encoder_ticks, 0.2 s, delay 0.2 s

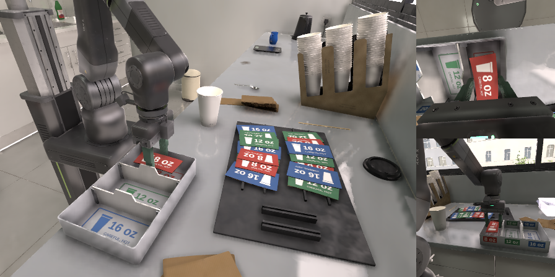R joints 22 22 106 0 51 -18, 377 -196 62, 0 0 -100, 7 100 0, 56. Torso joints 450. Base. Camera 630 -626 448, -22 80 -55, 96 29 4
2294,2296,3259,2049,2634,1847,56,450,0,0,2048

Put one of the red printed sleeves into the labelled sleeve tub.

2293,2349,3285,2049,2555,1848,53,450,0,0,2048
